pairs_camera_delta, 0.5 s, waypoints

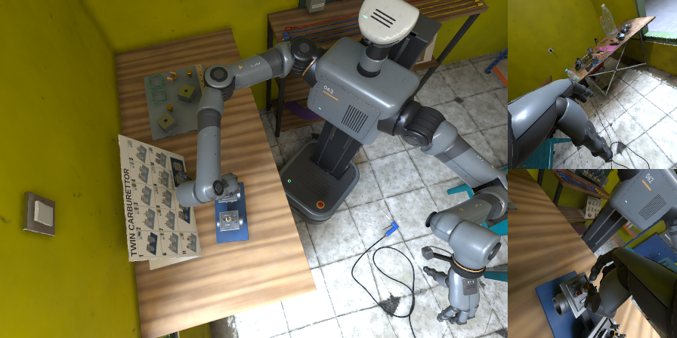R -95 75 997, 3 39 92, 81 -55 21, 2, tips 17 33 108, 25 60 109, 6 44 75, -13 40 67. L 487 331 740, 3 39 92, -16 -91 39, 96, tips 17 13 122, 29 -106 123, 6 -107 125, -18 -107 121. Base. Camera 1064, -3 -39 -92

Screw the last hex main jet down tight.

R: position x=-1 y=+2 z=+0 rotation rx=+0.7 ry=+7.8 rz=+18.8 grip=-2 thumb thumb_x=+0 thumb_y=+2 thumb_z=+0 index index_x=+0 index_y=-9 index_z=+0 middle middle_x=+0 middle_y=+0 middle_z=+0 ring ring_x=+0 ring_y=+0 ring_z=+0 | L: position x=+0 y=+0 z=+0 | base forward=+0 left=+0 turn_left=+0.0
